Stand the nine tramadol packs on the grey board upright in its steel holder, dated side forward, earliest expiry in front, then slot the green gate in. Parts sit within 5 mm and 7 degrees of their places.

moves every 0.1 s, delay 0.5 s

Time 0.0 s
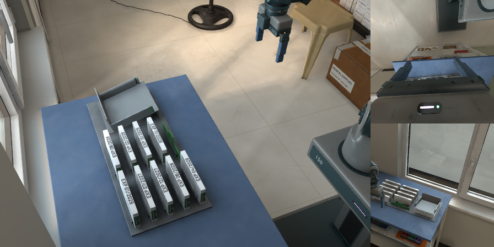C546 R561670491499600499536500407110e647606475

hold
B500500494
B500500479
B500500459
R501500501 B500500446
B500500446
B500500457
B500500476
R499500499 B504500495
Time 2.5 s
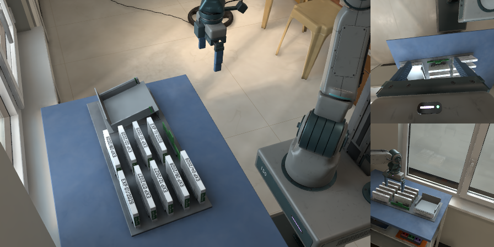C546 R514670481500600499533500406110e600606462

hold
R492506496500505500460
R484512490500510500460
R474519484500518500460
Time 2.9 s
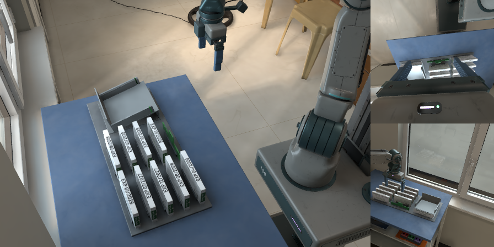C546 R515670481499600499533500406110e600606462

R468523482500527501464
R465524481501533501500
R465523480501536501500
R466523481500537501500
R467523482500537501500
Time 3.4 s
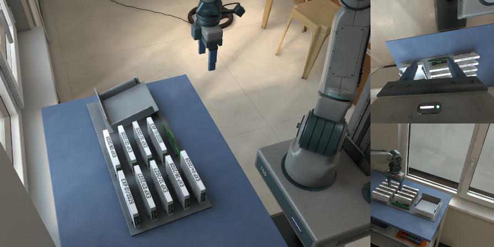C546 R510674478500600499523499403070e593604458

R467523482500537501500
R466524481500538501500
R465526480500537501500
R465529480500534501500
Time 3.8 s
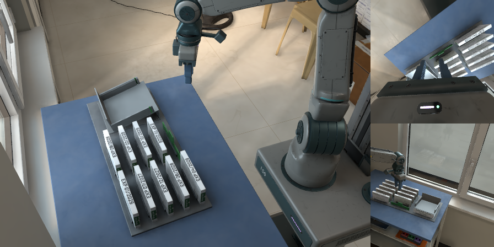C546 R496684470500600500475500403034e579604457

R467531481500528501500e462519510
R471532483500520501500e466520511
R481529489500511500500e475519513
R490523494e485515514
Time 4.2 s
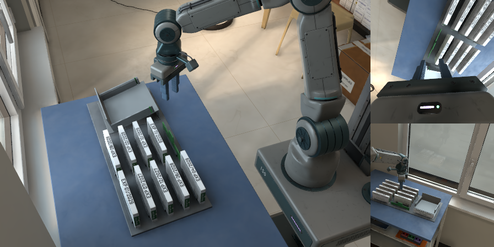C546 R482695462500600500428500431034e563609461

R497513498
hold
R500500500
hold
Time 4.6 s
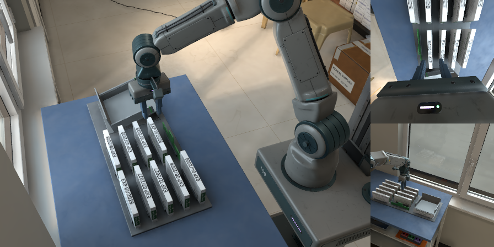C546 R469708454501600500408501461034e549618466

hold
hold
R494509499
R489518498
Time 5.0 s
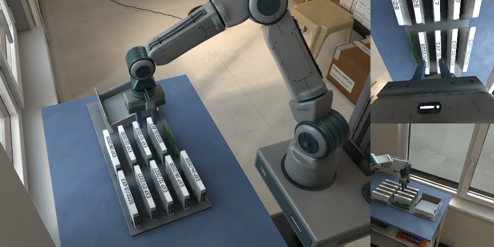C546 R467713453501600500407501462034e547620468

R486523498
R488520499e485515507
R493512499500500501500e492510506
Re498504503
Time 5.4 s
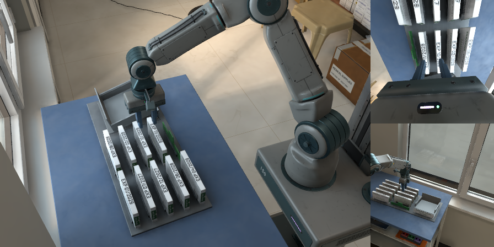C546 R467713453501600500407501462034e546621468

R500500499
hold
R500501500
R500509500
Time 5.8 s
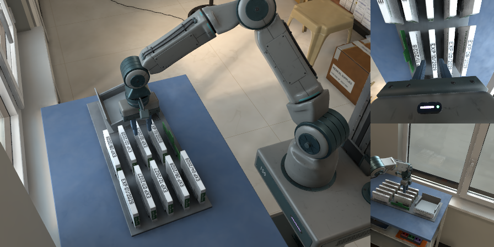C546 R462722452501600500407501462034e540626471

R500518500
R500521500e493511508
R500518499e494513512
R501511500e496509509
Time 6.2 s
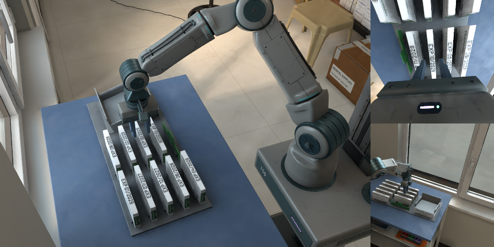C546 R461723452500600500407500462034e540627471

R500504500e499504503
hold
hold
hold
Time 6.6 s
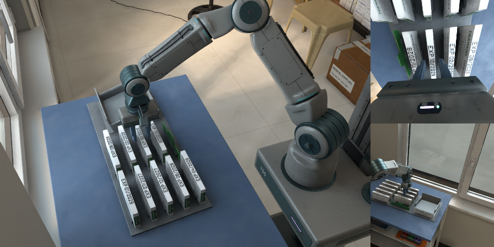C546 R461730452500600500407500462034e537631474

hold
R500500500500500500477
hold
hold
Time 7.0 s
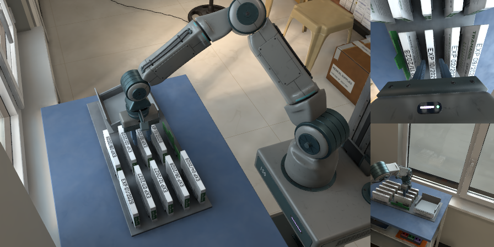C546 R461731452500600500407500462034e537632475

hold
R500494500
R501484500
R500472501
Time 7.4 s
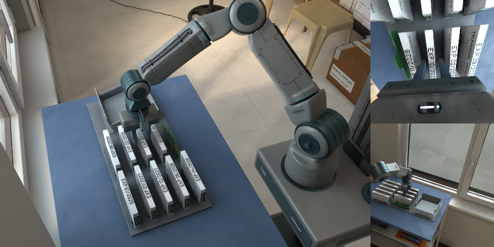C546 R461731452500600500407500462015e537632475

R498461502
R492460510
R483467522
R475478533
R470488540
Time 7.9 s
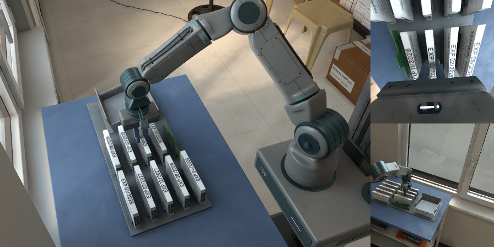C546 R462727452500600500407500462015e539629474

R469495542
R469497542
R469497541
R468496539
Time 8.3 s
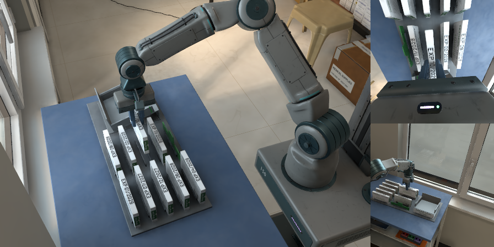C546 R456712459500600500407500462015e539630475

R469499539
R471505537
R478512529
R487517517
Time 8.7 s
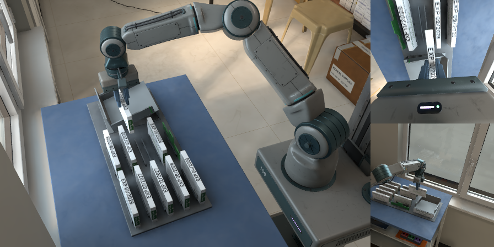C546 R443709476501600500407500462015e530642478

R494515508
R498507502501500501500
hold
R500499499
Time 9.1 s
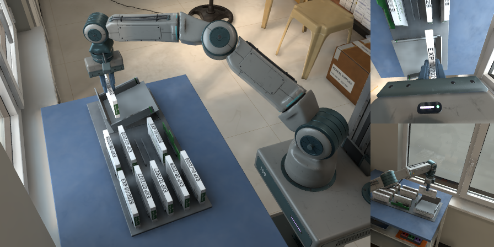C546 R431711492501600499407500463015e516658474

hold
hold
R500508500
R500517500
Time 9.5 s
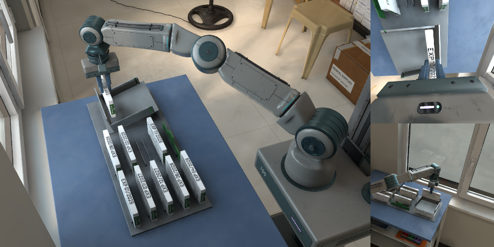C546 R429716495500600500407500463015e514661474

R500523501500501499500
R500523502
R500520501500500500500
R500515500
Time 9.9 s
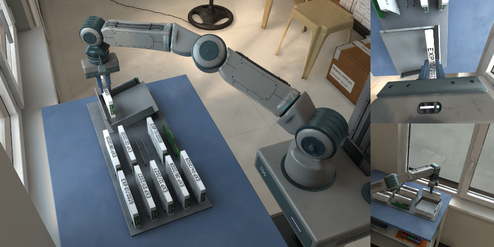C546 R429716495500600501407500463015e514662474

R500507500
hold
R500500499
hold
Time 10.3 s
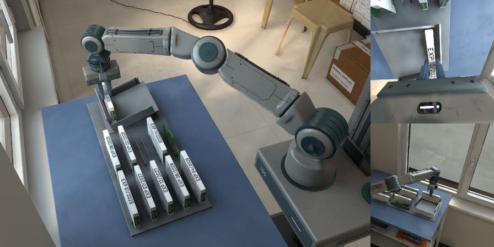C546 R429725496501600501407501463015e514665476

R500500499500500500510
R500500500500500500507
R500500500
hold
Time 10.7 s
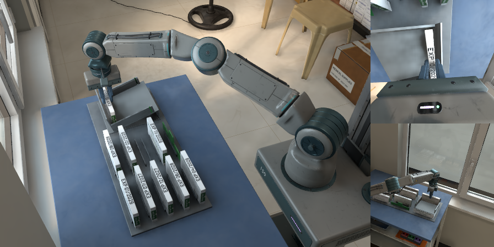C546 R429728496501600500407501463015e515666477

R500498500
R500489500
R502478497
R511474488
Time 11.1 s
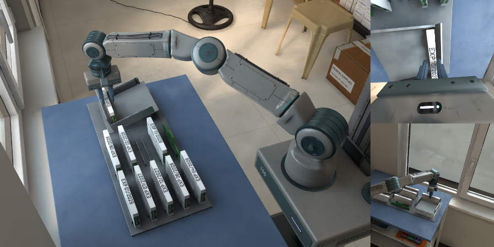C546 R429728496501600500407501463022e515666476

R523477477
R532487468
R537496464
R539502460
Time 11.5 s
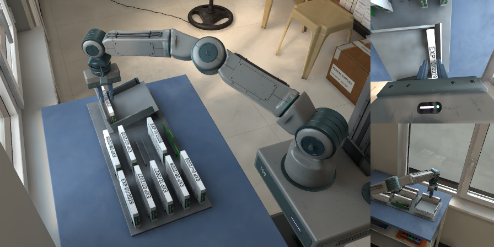C546 R429724495501600500407501463022e515664476

R539503460
R539502460
R538502460
R538502460
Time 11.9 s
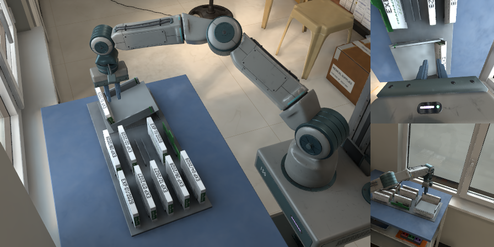C546 R441717483500600501407501463022e528647481

R538502460
R538502460
R538502461e519481490
R538502461e517482489
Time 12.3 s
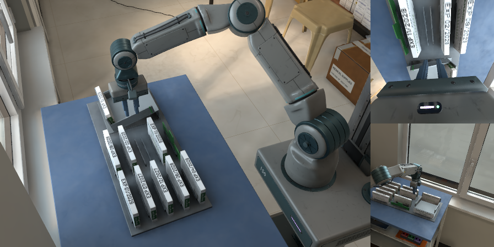C546 R457718466500600501407500463022e541633480

R538502461e516481485
R537502461e516480481
R537502461
R536503462
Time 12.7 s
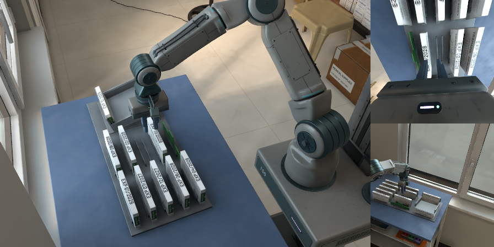C546 R473719449500600501407500463022e550623475

R534504465
R526506473
R518508481
R509506490
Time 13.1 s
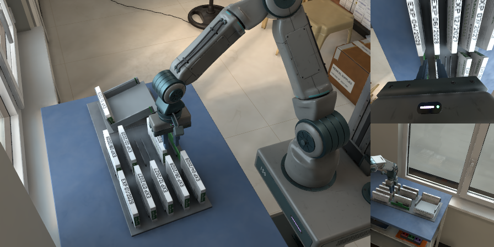C546 R489720433500600501407500463022e557615467

hold
hold
hold
hold
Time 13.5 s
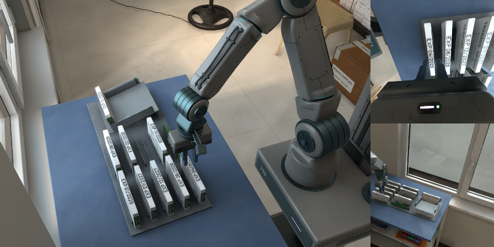C546 R501722421500600501407500463022e560610460

R499508500499500500512
R499517500
R499520500
R500517499
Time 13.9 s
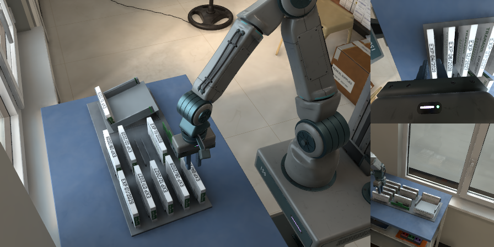C546 R502723420500600501407500463022e560610459

R501510499
hold
hold
hold
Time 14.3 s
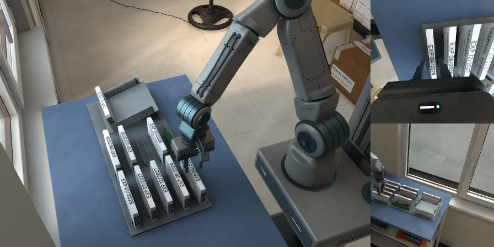C546 R501728420500600500407500463034e555612461

R500500500500499500477
hold
hold
hold
R500494500
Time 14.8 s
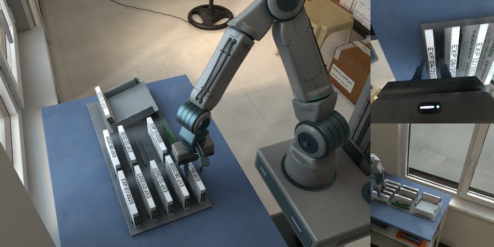C546 R502731420500600500407500463034e553613461

R500484500
R499471502
R497460504
R489460512
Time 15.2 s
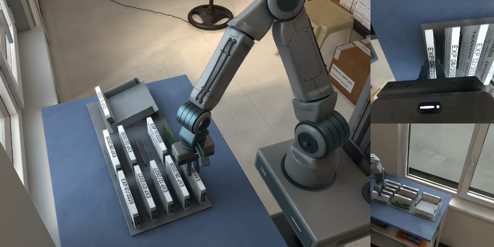C546 R502731420500600500408500462015e553613461

R479469524501501499500
R469482534
R465492539
R465497540
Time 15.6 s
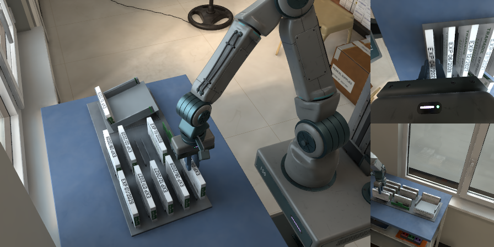C546 R501719421500600500408500462015e562609460

R465498540
R464498540
R464498540
R464498540
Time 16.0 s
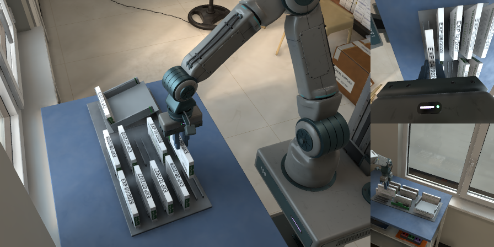C546 R489710434501600500407501463015e561612466

R464498540500500501500
R464498539
R464498540
R464498539
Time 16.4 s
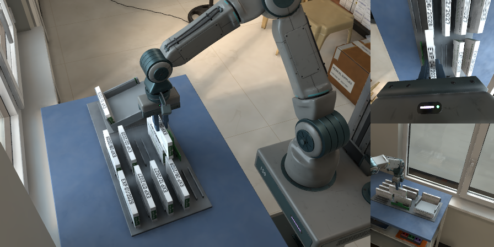C546 R474710451501600500407501463015e553620474

R464498539
R464498540
R464497540
R465500539
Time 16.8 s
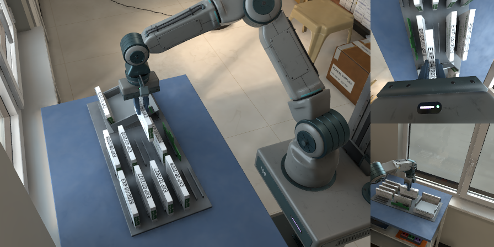C546 R459709468501600500407501463015e544631480

R466505536
R473512528
R484518517
R493515508
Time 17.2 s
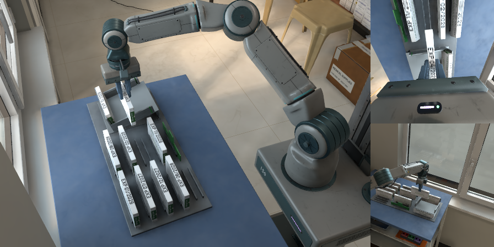C546 R444709485501600499407501463015e531644482

R498507502
hold
hold
R500499500
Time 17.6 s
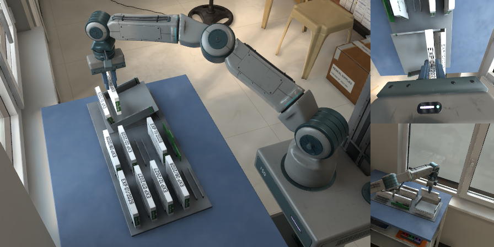C546 R433714497501600500407501463015e519658478

hold
R500500500
R500504500
R500511500
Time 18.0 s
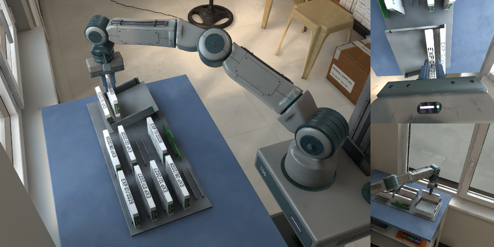C546 R432716497501600500407501463015e518659478

R500518500
R500521500
R499520500
R499517500
R499511499
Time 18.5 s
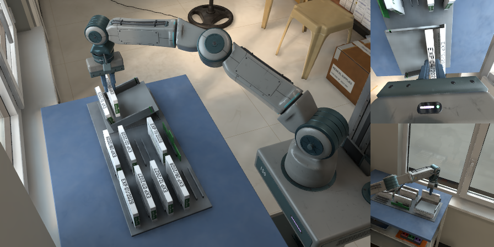C546 R432717497501600500407501463015e518660479

hold
hold
R500501500500499500510
R500501500500499500507
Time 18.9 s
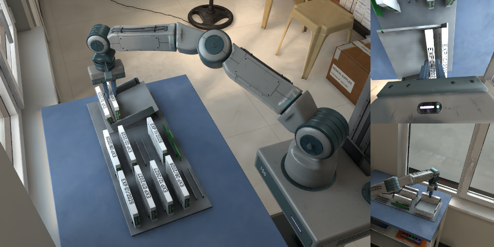C546 R432725497501600500407501463015e518663480

hold
hold
R500498500
R500488500
